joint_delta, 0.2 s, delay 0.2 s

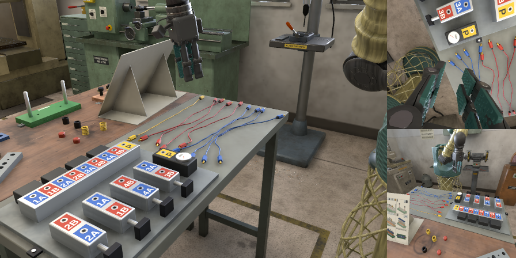R joints 148 -14 -55 116 30 -67 -49, 490 -516 313, -16 6 -99, -30 -95 0, 31. Torso joints 635. Camera 1036 171 548, -57 -71 -42, -77 63 -1

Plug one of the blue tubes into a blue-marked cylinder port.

R440519480485506426620501
